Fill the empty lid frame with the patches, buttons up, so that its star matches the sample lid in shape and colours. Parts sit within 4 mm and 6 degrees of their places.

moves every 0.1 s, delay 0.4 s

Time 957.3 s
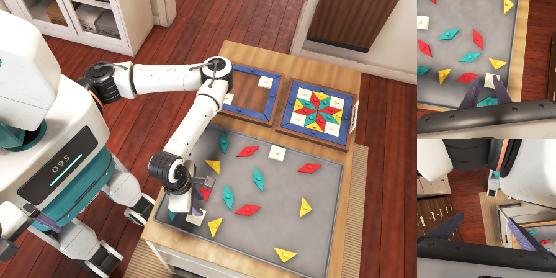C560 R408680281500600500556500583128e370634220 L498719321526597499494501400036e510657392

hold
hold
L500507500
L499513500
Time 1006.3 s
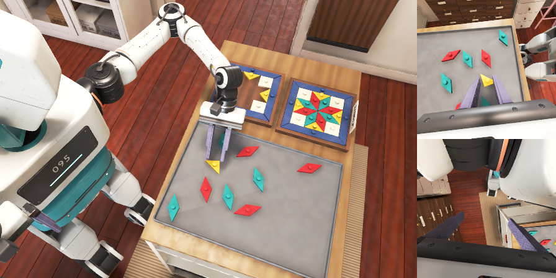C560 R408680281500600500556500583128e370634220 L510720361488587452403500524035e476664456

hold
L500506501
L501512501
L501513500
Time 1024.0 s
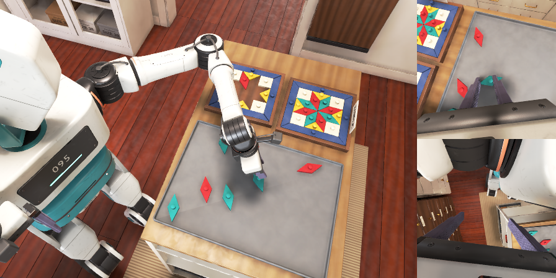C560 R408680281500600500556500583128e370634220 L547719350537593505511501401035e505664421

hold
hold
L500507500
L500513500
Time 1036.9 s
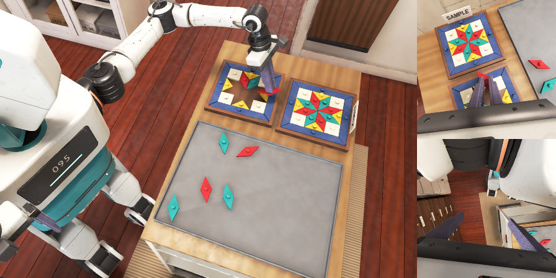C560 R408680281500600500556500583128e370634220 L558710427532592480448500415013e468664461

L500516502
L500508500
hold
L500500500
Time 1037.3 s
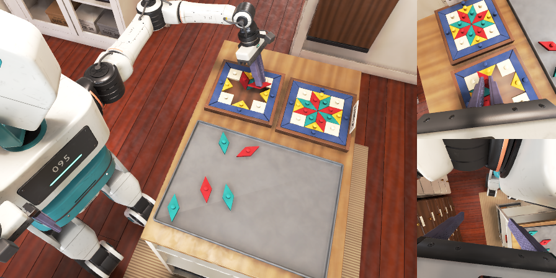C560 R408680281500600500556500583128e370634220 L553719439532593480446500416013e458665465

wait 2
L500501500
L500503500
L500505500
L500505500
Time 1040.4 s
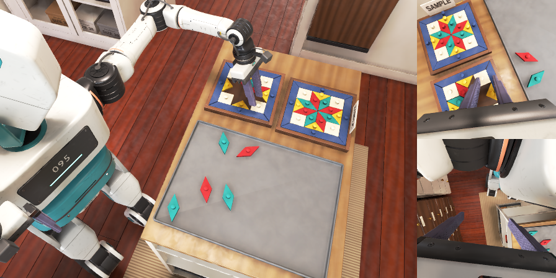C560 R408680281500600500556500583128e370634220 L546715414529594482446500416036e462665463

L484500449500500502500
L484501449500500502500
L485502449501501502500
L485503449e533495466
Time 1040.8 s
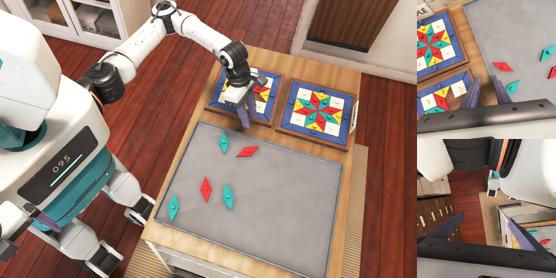C560 R408680281500600500556500583128e370634220 L539714390527595483445500416036e473664458

L485504449501500501500e531494463
L485505449500500501500e530496459
L486507450500501502500e527499457
L487509455e521499461
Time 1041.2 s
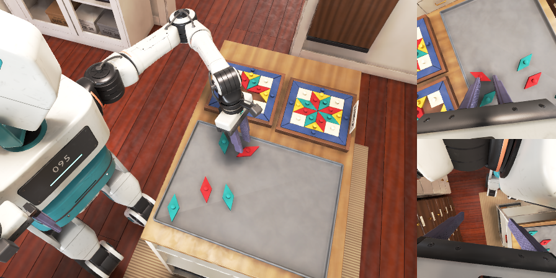C560 R408680281500600500556500583128e371634220 L532714367524596484445500417036e488663447

L488511463
L492511475500500500500
L496512488
L499510496
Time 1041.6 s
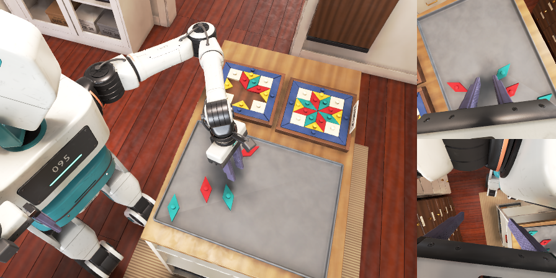C560 R408679281500600500556500583128e370634220 L526717345522596485445500417036e501661428

hold
L500501500
hold
hold
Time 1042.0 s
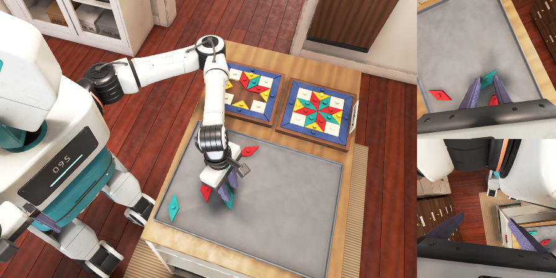C560 R408680281500600500556500583128e370634220 L522722333522597486445500417036e506662417

L500506500
L500512500
L500513500
L500511500
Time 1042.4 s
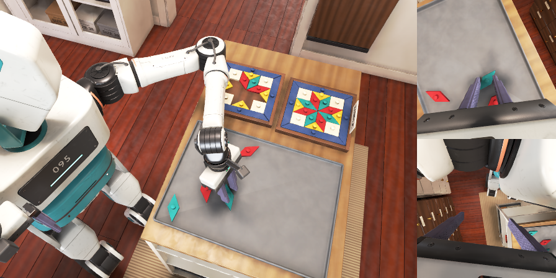C560 R408680281500600500556500583128e370634220 L522723333522597486444500417036e506663417

L500507500
L500502500
hold
L500500500500500500472
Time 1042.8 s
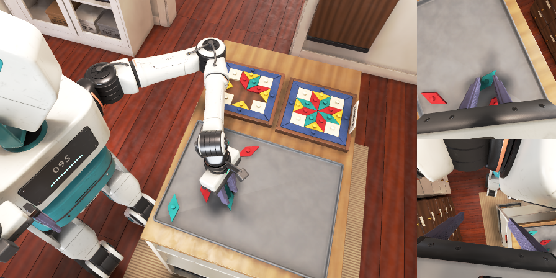C560 R408680281500600500556500583128e370634220 L522727333522597486444500417036e506664418

hold
hold
hold
hold
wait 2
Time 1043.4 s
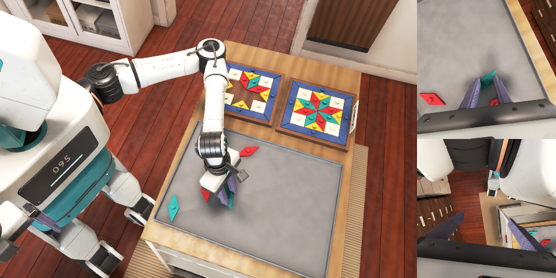C560 R408680281500600500556500583128e370634220 L522729333522597486444500417026e506665418

hold
L500491500500500500504
L500482502
L501476510500498500500
L502474521500496500500
L504478536500493501500
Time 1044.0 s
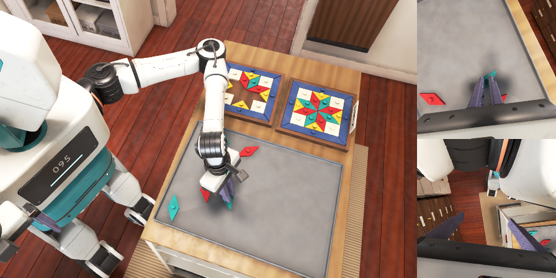C560 R408680281500600500556500583128e370634220 L522728333522597486444500417013e506665418

L505485546500491501500
L505490551500490500500
L505493552501489500500
L505495551501489500500
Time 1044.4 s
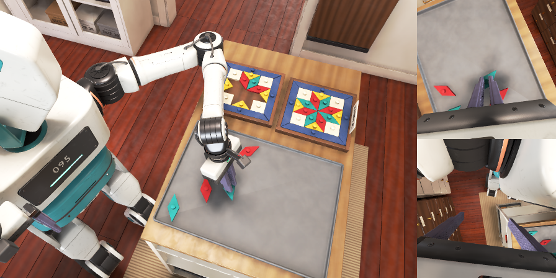C560 R408680281500600500556500583128e370634220 L522718339522596486448500415013e504662422

L505495551501490500500
L505497552501490501500
L505498552501490500500
L505498552500490500500
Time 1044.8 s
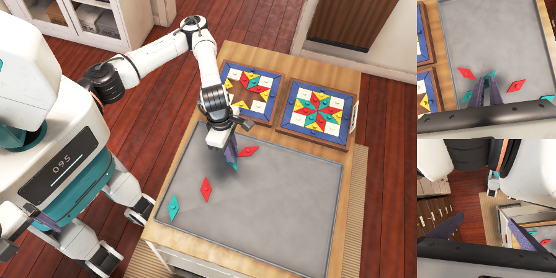C560 R408680281500600500556500583128e370634220 L525713362524596489462499407013e494662439

L505499552500490500500
L505500552501490500500
Re500500499 L506501552501490500500e469505515
L506501552501490500500e471506512
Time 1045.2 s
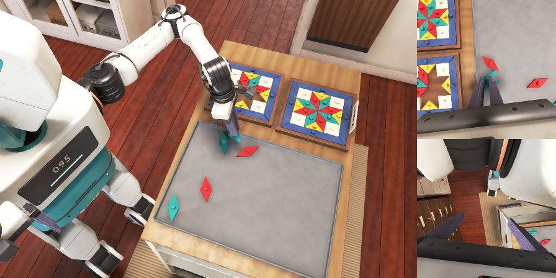C560 R408680281500600500556500583128e370634220 L527712385526596493477499403013e479664454

L505502552500490500500e472505510
L505504552501490500500e475503508
L505505551501491500500e478503506
L505506550501491500500
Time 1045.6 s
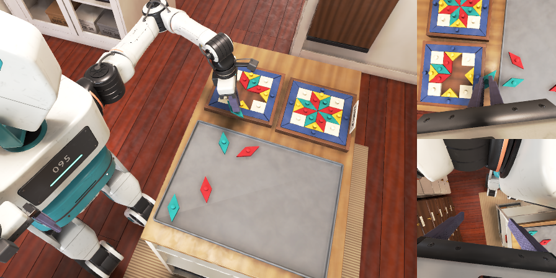C560 R408680281500600500556500583128e370634220 L529712409526597497492499400013e463665463

L505509548500492500500
L503514537500495500500
L502517523501497499500
L502516511
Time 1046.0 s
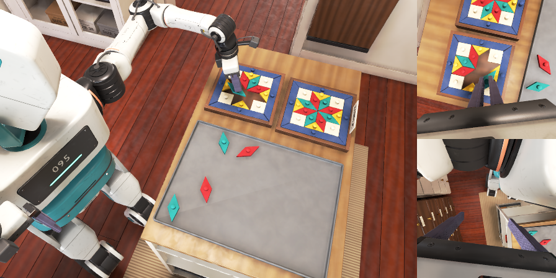C560 R408680281500600500556500583128e371634220 L531714432526597501507499400013e452667467

L501513503
L500508500e499504500
hold
hold
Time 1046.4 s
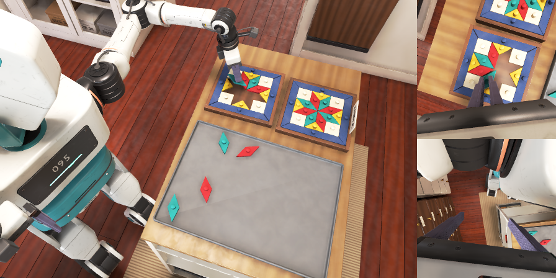C560 R408680281500600500556500583128e371634220 L533720446526597503514500401013e446667468

hold
hold
L500502499
L500503499
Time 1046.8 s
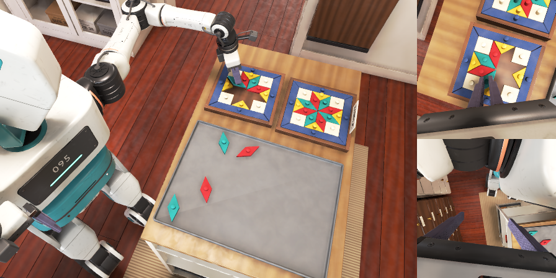C560 R408680281500600500556500583128e371634220 L533723446526596504514500401013e445668468

L500504500
L500505500
L500505501
L500505501
L499504501
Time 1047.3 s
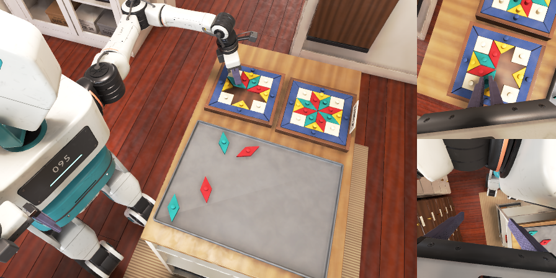C560 R408680281500600500556500583128e371634220 L533724446526597504514500401013e445668468

L499503501
hold
hold
L500501500500500500510
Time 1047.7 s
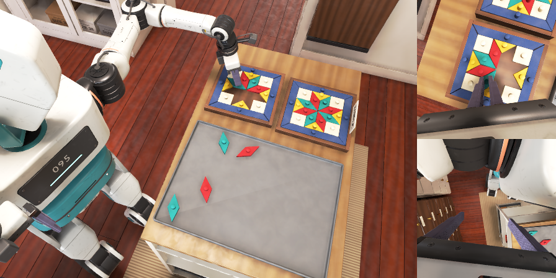C560 R408680281500600500556500583128e371634220 L533726446526597503514500401013e444668468

L500501500500500500509
hold
hold
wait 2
L501498500
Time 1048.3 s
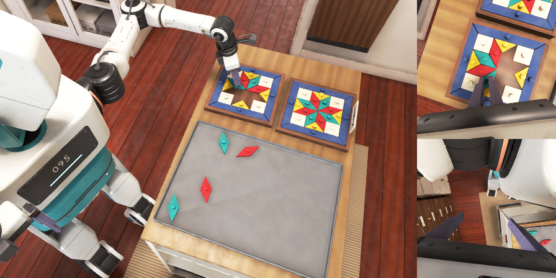C560 R408680281500600500556500583128e371634220 L533727446526596504514500401013e444668468

L501490500
L500482497500500500514
L500479486500501500500
L503478473500503500500
L504483460500504500500
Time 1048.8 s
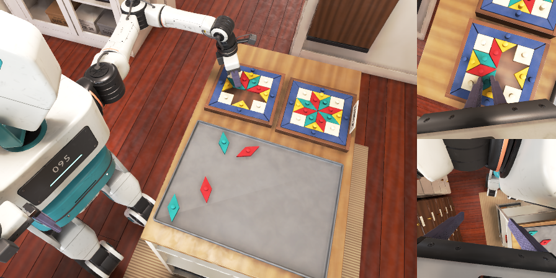C560 R408680281500600500556500583128e371634220 L533727447526597504514500401022e444668468

L505490451500504501500e529498493
L505494448500504501500e532499491
L505496448500505500500e532498489
L505499447500505500500
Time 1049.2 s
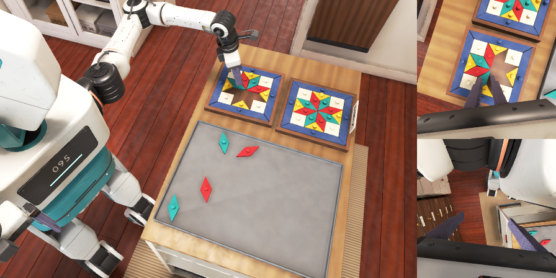C560 R408680281500600500556500583128e371634220 L533718440526596503512500401034e448667468

L505500447499504500500
L506501447499504500500
L505503448500505500500
L505506448500505500500
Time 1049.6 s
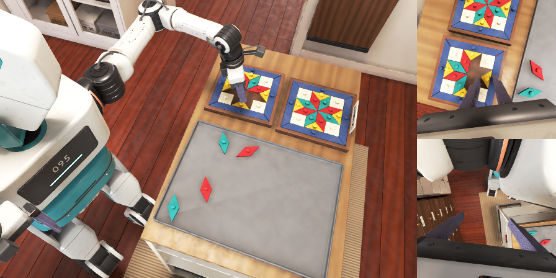C560 R408680281500600500556500583128e371634220 L535714418526597502505500400036e461665464

L505508451499504500500
L504511459499503500500
L503513469499502500500
L502514482
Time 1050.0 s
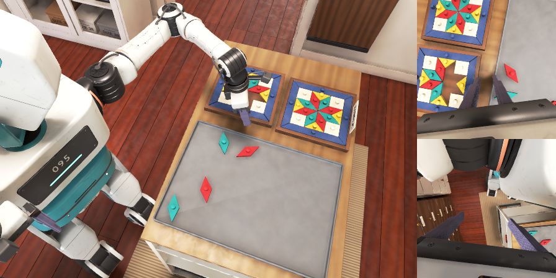C560 R408680281500600500556500583128e371634220 L538715394526597500498501400036e478663455

L501512493
L500507498
hold
hold
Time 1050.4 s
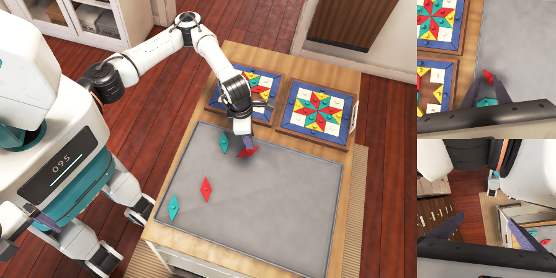C560 R408680281500600500556500583128e371634220 L540720376525597499494500400036e490663444

hold
L500506501
L500512500
L500513500
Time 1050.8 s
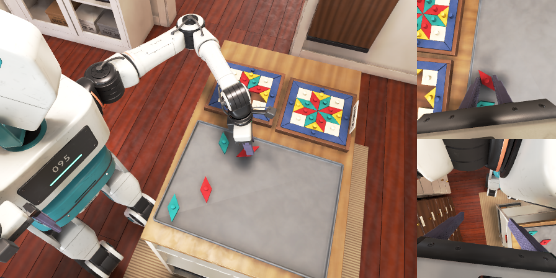C560 R408680281500600500556500583128e371634220 L540723374526597498494500400036e491664443

L500511500
L500506500
L500502500
hold
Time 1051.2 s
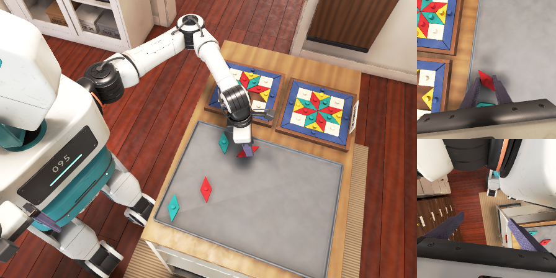C560 R408680281500600500556500583128e371634220 L540726374526597498494500400036e491664443

L500500500500501500472
hold
hold
hold
hold
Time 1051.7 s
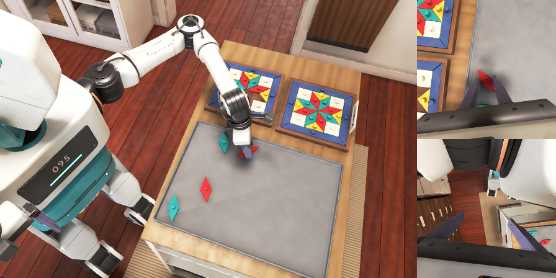C560 R408680281500600500556500583128e371634220 L540729374526597498494499400036e491665443

hold
hold
hold
L500492500
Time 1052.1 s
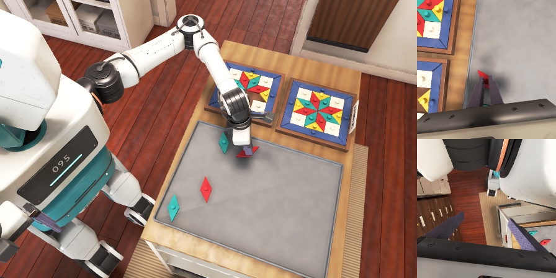C560 R408680281500600500556500583128e371634220 L540729374526597498493499400013e491665443

L500482501
L499474508501502500500
L497471518501503500500
L495475532500505500500
L493482543500508501500
L492488549500509501500
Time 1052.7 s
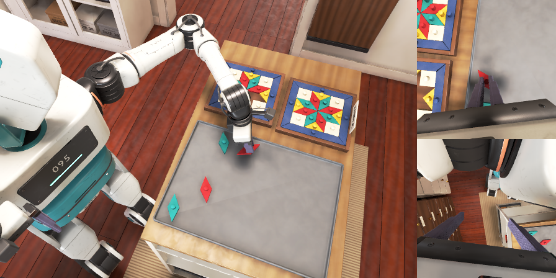C560 R408680281500600500556500583128e371634220 L540723374526597498492500400013e491664444

L493492550500509500500e460504528
Re500501499 L492496550500509500500e461508523
L492499550501509500500
L492501550501508500500
